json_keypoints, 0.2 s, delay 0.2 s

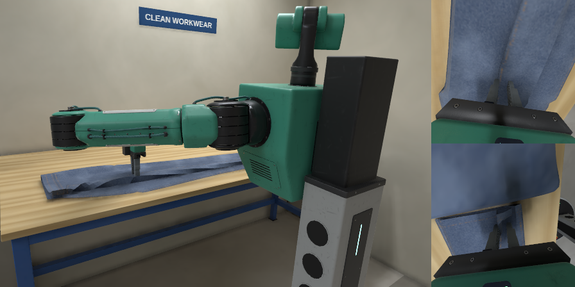R 479 -360 821, -5 1 -100, -100 -1 5, 16. L 563 319 822, -5 1 -100, -100 -1 5, 19. Base. Camera -531 705 1248, 79 -55 -25, -56 -83 5
{"right": {"points": [485.5, -360.7, 940.8, 497.3, -359.8, 820.0, 461.3, -360.1, 821.9]}, "left": {"points": [568.9, 317.6, 941.6, 543.1, 318.5, 822.8, 582.1, 318.9, 820.7]}, "base": [0.0, 0.0, 0.000]}

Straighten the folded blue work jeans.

{"right": {"points": [481.4, -361.1, 940.3, 490.4, -360.3, 819.7, 460.1, -360.4, 821.3]}, "left": {"points": [564.4, 318.0, 941.2, 541.3, 318.8, 822.3, 574.8, 319.2, 820.5]}, "base": [-0.1, -0.1, 0.000]}
